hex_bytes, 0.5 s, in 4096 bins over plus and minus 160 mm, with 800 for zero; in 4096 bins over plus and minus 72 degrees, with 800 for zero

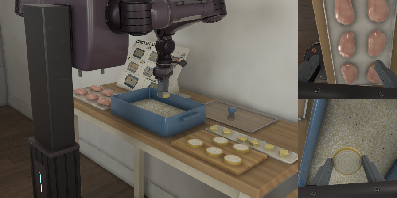R 74 446 1439, 0 100 -1, -37 -1 -93, 56. L -278 421 1668, 1 100 0, 84 -1 55, 110. Base. Camera 560, 1 31 95, 100 -2 0

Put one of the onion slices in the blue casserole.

3FB51B9B680080080084A800800800800800800000800800800
